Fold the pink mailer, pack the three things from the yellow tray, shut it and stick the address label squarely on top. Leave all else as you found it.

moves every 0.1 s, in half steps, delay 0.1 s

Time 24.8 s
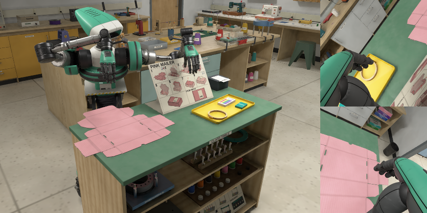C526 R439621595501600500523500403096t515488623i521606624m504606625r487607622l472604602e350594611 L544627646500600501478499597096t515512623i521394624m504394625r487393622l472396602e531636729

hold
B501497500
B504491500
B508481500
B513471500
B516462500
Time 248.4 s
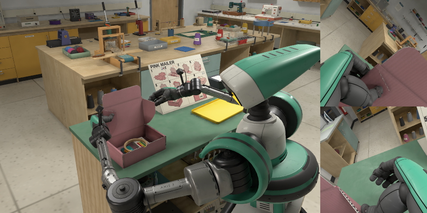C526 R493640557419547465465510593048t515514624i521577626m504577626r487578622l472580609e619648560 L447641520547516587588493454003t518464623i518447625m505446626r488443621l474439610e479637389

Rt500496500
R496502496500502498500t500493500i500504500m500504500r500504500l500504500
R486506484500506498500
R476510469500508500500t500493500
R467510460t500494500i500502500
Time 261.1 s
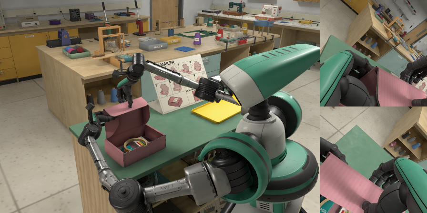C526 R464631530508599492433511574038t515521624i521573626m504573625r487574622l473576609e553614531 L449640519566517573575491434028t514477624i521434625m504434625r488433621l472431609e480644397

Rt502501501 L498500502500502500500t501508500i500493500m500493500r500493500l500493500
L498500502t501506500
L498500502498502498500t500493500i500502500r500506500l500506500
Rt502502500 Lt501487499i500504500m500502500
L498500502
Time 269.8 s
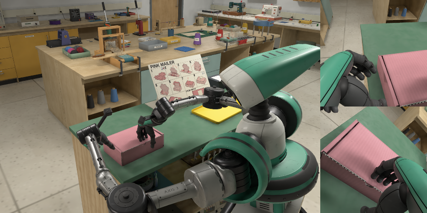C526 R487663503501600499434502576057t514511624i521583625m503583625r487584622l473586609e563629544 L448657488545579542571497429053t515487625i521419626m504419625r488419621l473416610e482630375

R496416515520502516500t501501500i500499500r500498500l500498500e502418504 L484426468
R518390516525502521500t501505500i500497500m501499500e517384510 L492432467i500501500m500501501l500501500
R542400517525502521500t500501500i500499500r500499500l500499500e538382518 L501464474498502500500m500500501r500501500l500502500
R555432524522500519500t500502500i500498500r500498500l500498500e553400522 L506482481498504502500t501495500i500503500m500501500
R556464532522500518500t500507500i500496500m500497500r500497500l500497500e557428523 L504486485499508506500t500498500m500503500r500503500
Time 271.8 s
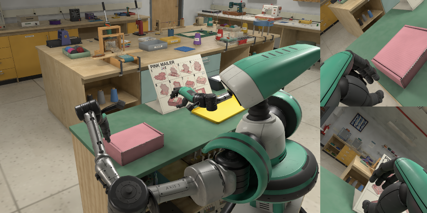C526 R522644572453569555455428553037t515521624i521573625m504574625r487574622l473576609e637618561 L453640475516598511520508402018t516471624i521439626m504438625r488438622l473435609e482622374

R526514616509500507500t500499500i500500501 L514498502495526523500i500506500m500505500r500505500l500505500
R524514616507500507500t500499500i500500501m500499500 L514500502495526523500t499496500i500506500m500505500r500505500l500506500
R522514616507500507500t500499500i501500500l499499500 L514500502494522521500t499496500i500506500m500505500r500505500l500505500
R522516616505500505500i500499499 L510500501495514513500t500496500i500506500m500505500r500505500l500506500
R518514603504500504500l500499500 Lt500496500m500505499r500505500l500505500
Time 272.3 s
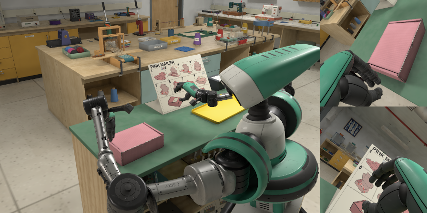C526 R528648601450563559458423548036t515521624i521572625m504572625r487573622l472575609e647623557 L456640475500600505499505400003t515465624i521447626m504445626r488446622l473443609e481622375

R511508561 Lt500496500m500504499
R503500522 Lt500496500m500503500
R498496500500500502500 Lt500495500
L500498500t500495500
Lt501490497i500506498m500502499
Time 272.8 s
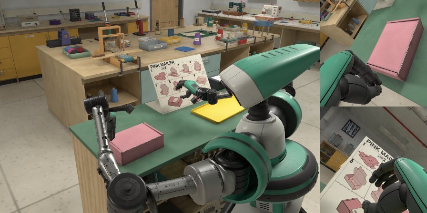C526 R529649609449562560459422547036t515522624i521572625m504572625r487573622l473575609e647623557 L456640475500600505499505400000t515460625i521449626m504449625r488449622l473447609e481622376

R500500500 Lt502483493i499510496m500504498 B500498500
L500500500t501493497i500505498m500502499 B499494500
Lt501498499i500503499m500501500 B497487499
B495481499
Li500503499 B494474499
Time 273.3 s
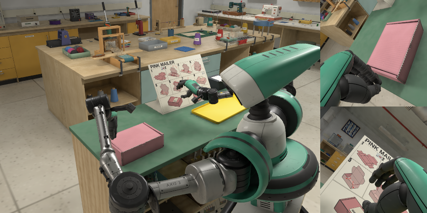C526 R533649612450562560459422547036t515522624i521572625m504572625r487573622l473575609e651623560 L459640479500600505499505400000t515458624i521449626m504450625r488449622l473447609e484622379

Lt500497499 B494469499
B493463498
B491459498
B490453497
B489449497
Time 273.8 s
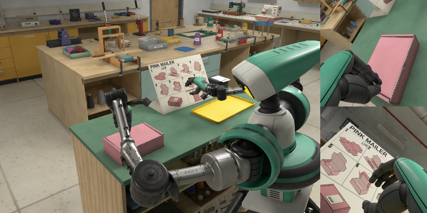C526 R548649626450562560459422547036t515522624i521572625m504572625r487573622l473575609e666623572 L473640492500600505498505400000t515459624i522449626m504450625r488449622l473447609e498622393

B488445497
B488443498
B488441497
B487439497
Lt501496499i499503499 B486438497
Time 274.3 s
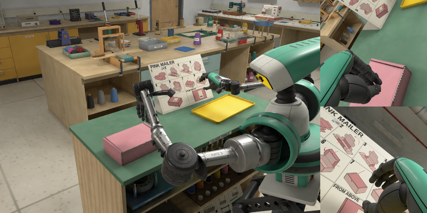C526 R572649646451562561460422548036t515522624i521572625m504572625r487573622l473575609e689623591 L496640514500600505497505400000t515459624i522449626m504450625r488449622l473447609e519622413

B487437497
B487438496
B487439497
Lt500497499i500503499 B487441497
B488443497
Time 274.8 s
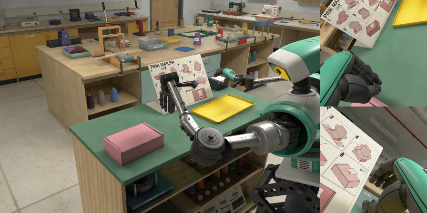C526 R598649667451562561461422548036t515522624i521572625m504572625r487573622l473575609e714623611 L520640536500600505496505400000t515459624i521449626m504450625r488449622l473447609e542622435

B488446497
B489450498
Lt501497499 B490454498
Lt501496499 B492459498
B493464498
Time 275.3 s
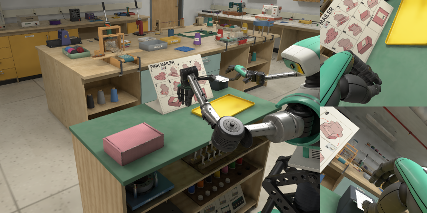C526 R619649684451562562461422548036t515522624i521572625m504572625r487573622l473575609e734623627 L540640554500600505495505400000t515459624i521449626m504450625r488449622l473447609e561622453

B494470498
B495476499
B496482499
B497488500
Lt500497499
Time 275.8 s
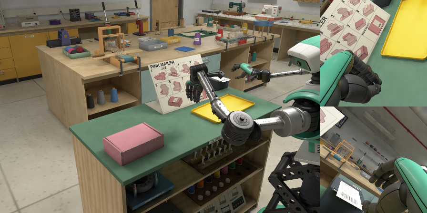C526 R628649692452562562461422549036t515522624i521572625m504572625r487573622l473575609e743623635 L549640562500600505495505400000t515458624i521449626m504450625r488449622l473447609e570622461

hold
hold
hold
Lt501496499
hold
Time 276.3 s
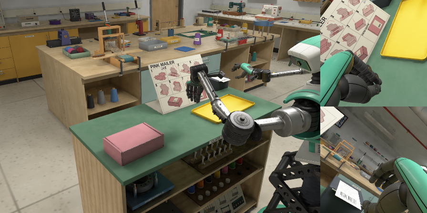C526 R628649692452562562461422548036t515522624i521572625m504572625r487573622l473575609e744623635 L549640561500600505495505400000t515459624i521449626m504450625r488449622l473447609e570622461

hold
Lt501497499
hold
hold
hold
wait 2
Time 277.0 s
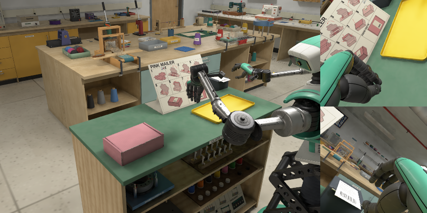C526 R628649692452562562461422548036t515522624i521572625m504572625r487573622l473575609e744623635 L549640561500600505495505400000t515459624i521449626m504450625r488449622l473447609e570622461

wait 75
R490530503511502509500t500501500r500499500
R479560507522502518500t500506499i500498500m500499500l500499500
R471572508524500519500t500501500i500500501m499500500
R471556511520498518500t500505499i500498500m500499500r500499500
R474534515514500512500t500499500i501500500r500499500l500499500
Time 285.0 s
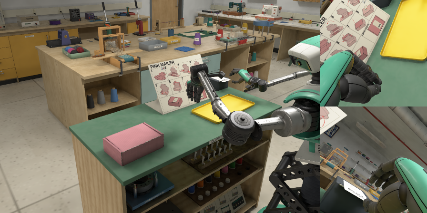C526 R623660694446547570471412537032t515525624i521571626m504572625r488572622l473574609e733625639 L549640562500600505495505400000t515459624i521449626m504450625r488449622l473447609e570622461

R478516519i500498499m500498500r500498500l500499500
R481504522504500502500t500501500i500498500m500499500
R483504524t500500501m500498500r500498500l500498500
R486504520t500502500i500499500m500499500
R490502515t501507499i500497500m500498500
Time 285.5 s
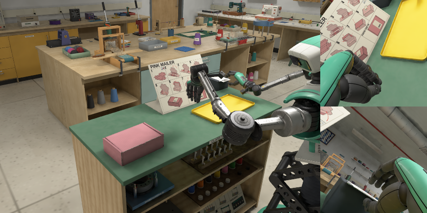C526 R618662699444543571474409533029t515525624i521569625m504570625r488570622l473572609e726626642 L549640561500600505495505400000t515459624i521449626m504450625r488449622l473447609e570622461

Rt500499500i500500501m500499500
Ri500501500
hold
Rt500501500i500497499r500498500l500498500
Rt500506499i500495499m500499500
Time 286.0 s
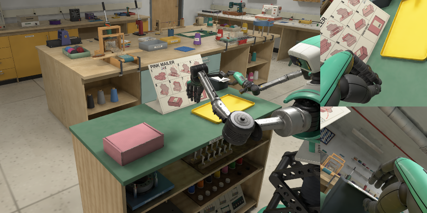C526 R617663700444543571474410534028t515525624i521568625m504569625r488569622l473571609e725626642 L549640561500600505495505400000t515459624i521449626m504450625r488449622l473447609e570622461

Rt500501500i500501500m500500501
Rt500507499i500498500m500498500
Rt500499501i500500501r500498500l500498500
Rt500502501i500497501m500495500r500496500l499496500
Rt501500500i499500500m500499500
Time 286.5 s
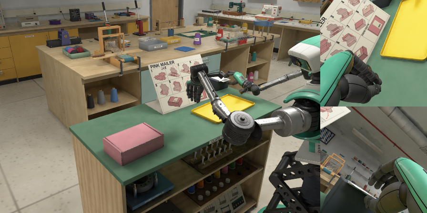C526 R617663700444543571474410534021t515530624i521566625m504567625r488567622l473569609e725626642 L549640561500600505495505400000t515459624i521449626m504450625r488449622l473447609e570622461

Rt501510497i500495498m500497499
Rt500502500i500498500m500499500l500499500
Rt500506498i500495499m500497499
Rt500509498i500494499m500497499
Rt499496501i500501500m500499500
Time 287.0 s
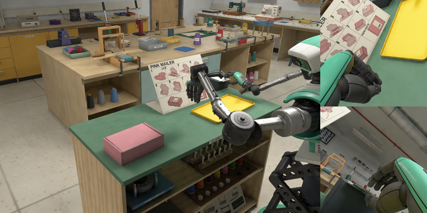C526 R617663700444543571474410534008t516538622i521560624m504562624r488564621l472566609e725626642 L549640561500600505495505400000t515459624i521449626m504450625r488449622l473447609e570622461

Rt499497502i500499501m500497501r500496500l500496500
hold
Rt500501500i500499500m500501500
Rt501509498i500496499m500499499
Rt500504500i500496500m500495500r500496500l500495500
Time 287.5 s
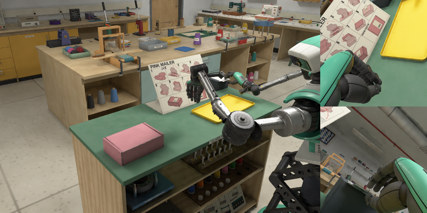C526 R617663700444543571474410534008t515536624i521559625m504561625r488560621l472562609e725626642 L549640561500600505495505400000t515459624i521449626m504450625r488449622l473447609e570622461

Rm500496501r500495500l500494500
Rt500500501i500497500m500496500r500495500l500494500
Rt500502501i500496500m500495500r500495500l500495500
Rt500503500i500496500m500495500r500496500
Rt500504500i500496500m500495500
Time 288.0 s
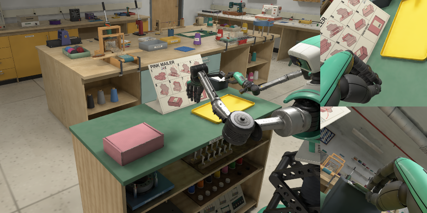C526 R617663700444543571474410534000t515539625i521554626m504554626r488553622l472554610e725626642 L549640561500600505495505400000t515459624i521449626m504450625r488449622l473447609e570622461

Rt501507498i500497499m500499499r500497500l500497500
Rt502515494i500494497m500498498
Rt502521491i499491496m500497497r500497499
Rr501496498
Rt502520492i499489496m501494498l500499500
